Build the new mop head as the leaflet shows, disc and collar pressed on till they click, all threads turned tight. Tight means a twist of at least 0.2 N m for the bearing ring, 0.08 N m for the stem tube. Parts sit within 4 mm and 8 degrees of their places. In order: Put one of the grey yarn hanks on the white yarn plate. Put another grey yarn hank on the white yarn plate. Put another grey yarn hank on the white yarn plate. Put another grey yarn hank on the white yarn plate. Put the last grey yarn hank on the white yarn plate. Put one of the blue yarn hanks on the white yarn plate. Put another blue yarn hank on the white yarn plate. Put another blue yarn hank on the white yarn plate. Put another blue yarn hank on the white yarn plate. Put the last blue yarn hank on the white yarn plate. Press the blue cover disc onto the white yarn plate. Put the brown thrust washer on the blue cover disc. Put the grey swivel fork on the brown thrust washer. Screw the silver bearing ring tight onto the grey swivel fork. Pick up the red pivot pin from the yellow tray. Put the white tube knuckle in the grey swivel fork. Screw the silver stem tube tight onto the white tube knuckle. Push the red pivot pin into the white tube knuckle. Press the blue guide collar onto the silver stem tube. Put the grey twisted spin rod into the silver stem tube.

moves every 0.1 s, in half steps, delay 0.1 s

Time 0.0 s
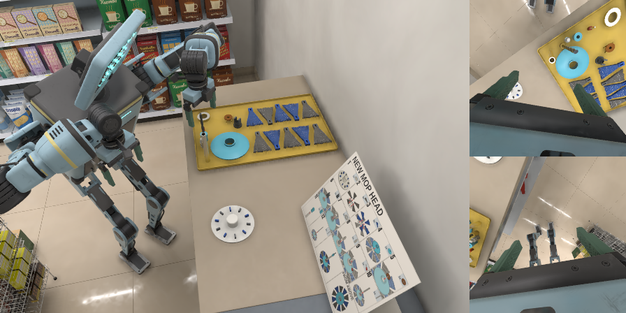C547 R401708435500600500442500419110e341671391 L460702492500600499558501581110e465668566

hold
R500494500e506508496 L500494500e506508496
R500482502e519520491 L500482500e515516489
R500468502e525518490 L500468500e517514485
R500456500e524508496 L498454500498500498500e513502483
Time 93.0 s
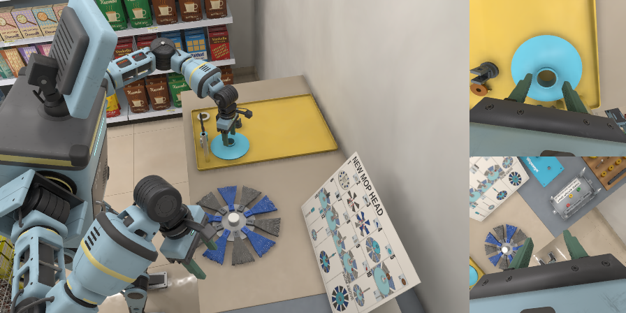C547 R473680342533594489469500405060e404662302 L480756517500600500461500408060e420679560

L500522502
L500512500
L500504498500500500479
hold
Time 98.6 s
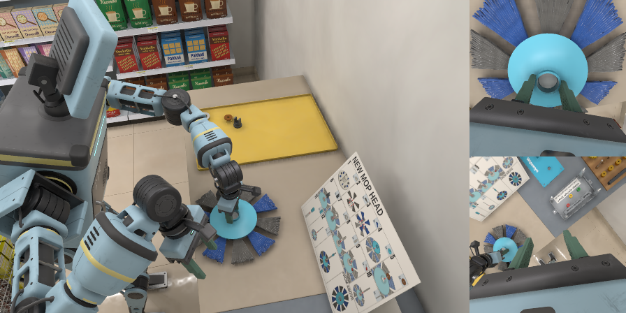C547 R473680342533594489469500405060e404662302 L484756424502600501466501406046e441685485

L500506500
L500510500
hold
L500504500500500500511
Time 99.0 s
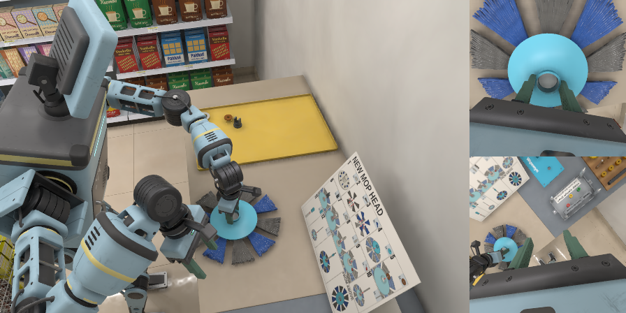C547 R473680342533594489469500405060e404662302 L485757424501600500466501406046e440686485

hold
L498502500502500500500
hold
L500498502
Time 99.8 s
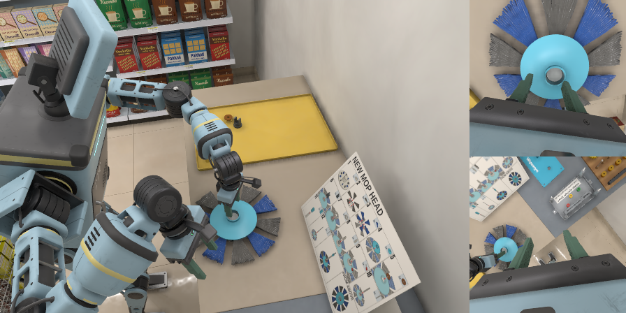C547 R473680342533594489469500405060e404662302 L485748429502600501462501408057e442681490

L511494631500518500500
L510498633500520502492
L509500629500518502500
L509502629500518502500
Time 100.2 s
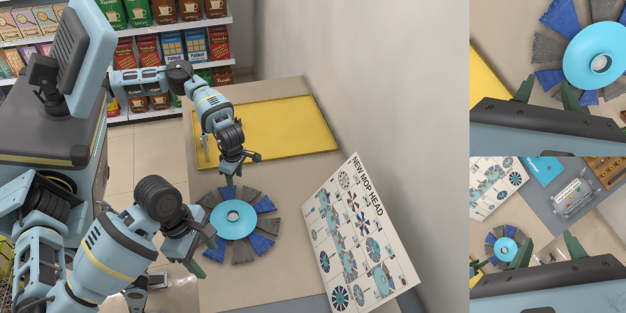C547 R473680342533594489469500405060e404662302 L487747458501600500449501414049e442677515

L509502629500518502500
L511500629500518500500
L511500629500518500500e462492581
L509500629500518500500
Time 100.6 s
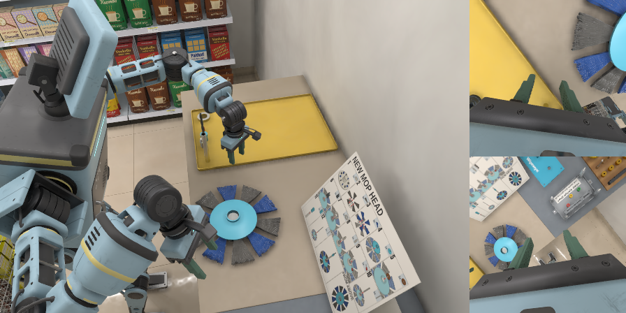C547 R473680342533594489469500405060e404662302 L489747486501600500438501422049e435676536

L505500631500518500500
L499502630502518502500
L491500630502518502500
L483500627500518500500
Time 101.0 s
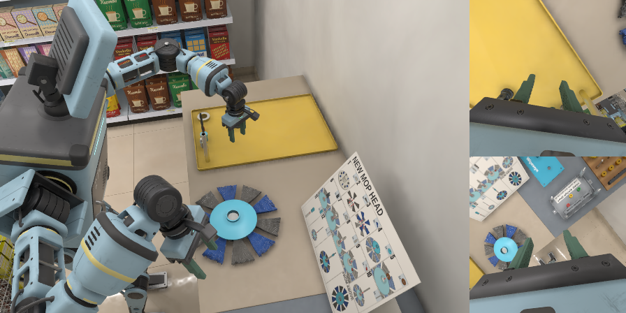C547 R473680342533594489469500405060e404662302 L489747515501600500428500431049e426676552

L477500627500518500500
L471502626500518500500e444496554
L471506626500518500500
L471512620500518500500
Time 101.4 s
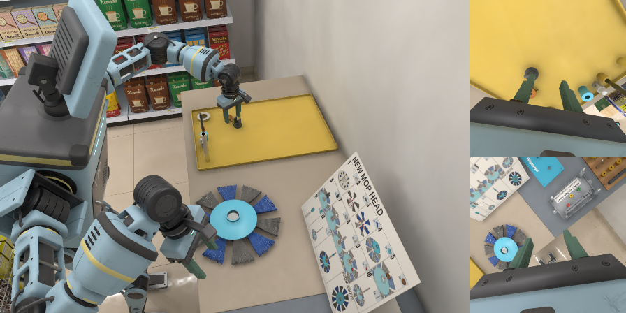C547 R473680342533594489469500405060e404662302 L483747543501600500419500441049e413676566

L477540597500518500500
L483564569502514500500
L491548535502508502500
L497516510
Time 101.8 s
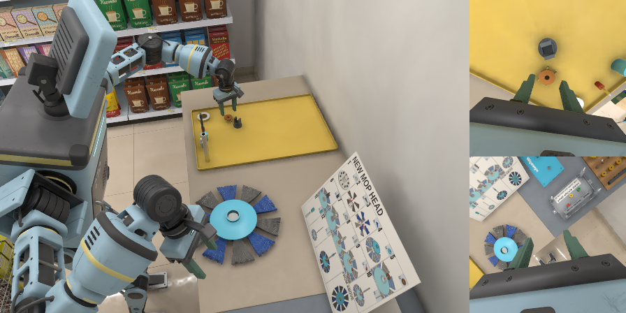C547 R473680342533594489469500405060e404662302 L478757562500600500413500451049e405680572

hold
hold
L498512502
L498526502
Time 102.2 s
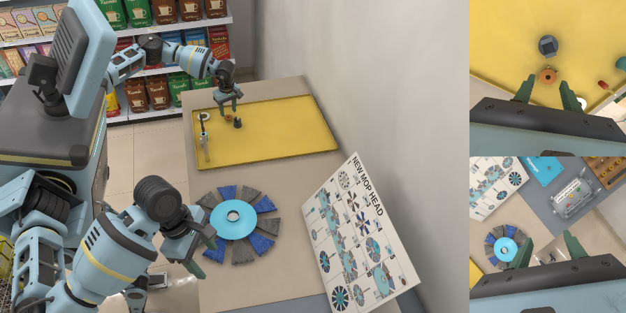C547 R473680342533594489469500405060e404662302 L478757562500600500413500451049e405681572

L498532502
L498526500500500498500
L498516500
L500504500500500500480
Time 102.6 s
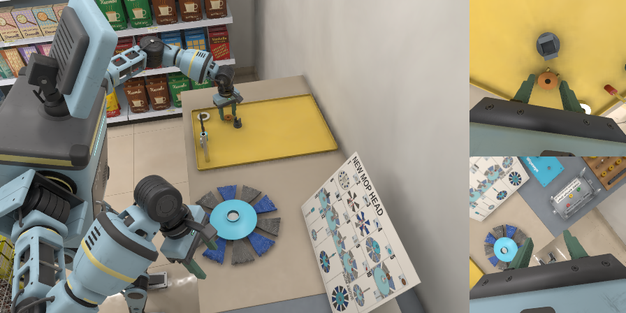C547 R473680342533594489469500405060e404662302 L477763562500600500413500451049e405683572

hold
hold
L500500500
L500494498
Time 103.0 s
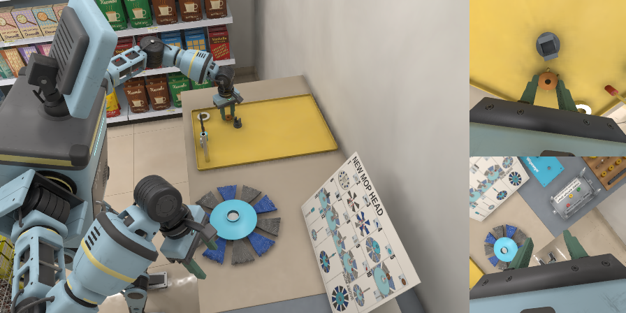C547 R473680342533594489469500405060e404662302 L477763562500600500413500452035e405683572

L503460490
L506424476
L508412450e504460498
L511420425e519462487
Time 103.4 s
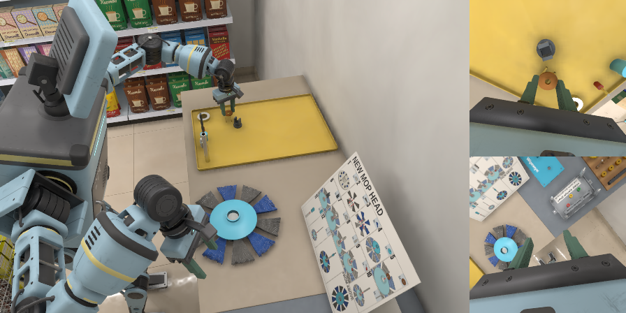C547 R473680342533594489469500405060e404662302 L478752558501600500413501451035e404680572

L517448401e534474474
L522476385
L523494377
L521500377
